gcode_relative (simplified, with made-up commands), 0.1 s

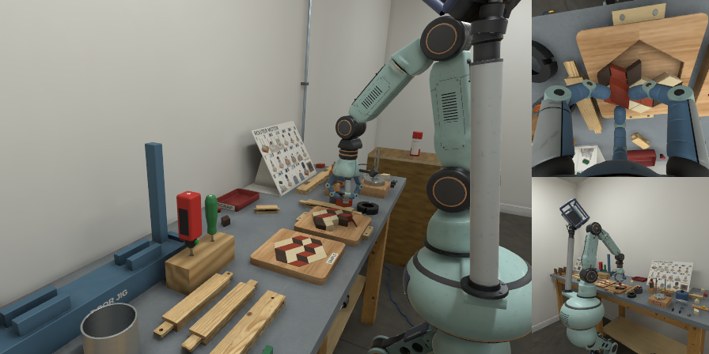R 279 -78 87, 0 0 -100, 62 79 0, 28, tips 0 -24 133, 18 10 133, -19 10 133. Base. Camera 21 1004 487, 44 -85 -29, -89 -46 2

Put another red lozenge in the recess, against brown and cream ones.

G91 G1 X-1.4 Y12.2 Z-5.5 A-0.1 B-0.1 C1.8 S13.1
